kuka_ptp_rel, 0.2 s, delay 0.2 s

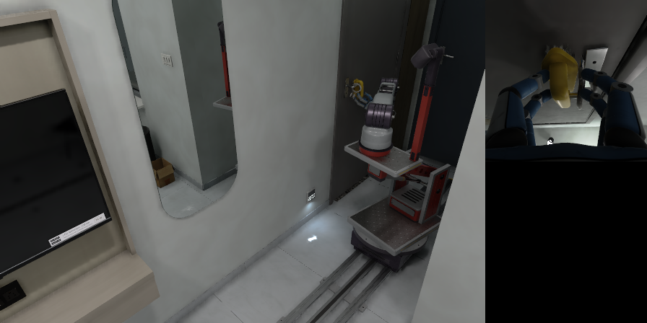R joints 146 84 67 125 103 123, -238 -580 941, 14 -88 46, 98 20 9, 46, tips 18 -31 146, 18 31 146, -18 31 146, -18 -31 146. Torso joints 451. Base. Camera 1660 1086 1916, -40 -75 -52, -86 51 -8

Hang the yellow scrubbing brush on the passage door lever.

PTP_REL {A1 1.55, A2 -0.11, A3 1.44, A4 -1.57, A5 1.32, A6 -0.77}
GRIP(46.6)
